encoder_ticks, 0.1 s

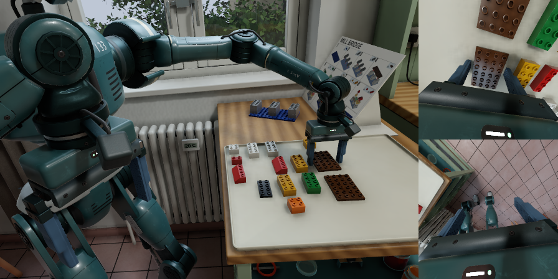R joints 78 44 -57 119 -86 116 -106, 376 -178 1075, 0 0 -100, 0 -100 0, 110. L joints 85 51 -105 67 -86 72 -41, 539 400 869, 0 0 -100, -83 -55 0, 73. Torso joints 418. Base. Camera 636 -314 1315, -50 73 -47, 84 53 -9
2930,2547,1401,3406,1071,3363,839,110,3015,2629,859,2811,1074,2862,1582,73,418,0,0,2048

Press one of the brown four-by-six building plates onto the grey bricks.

2930,2547,1401,3406,1071,3363,839,110,3015,2630,859,2811,1074,2862,1582,33,418,0,0,2048
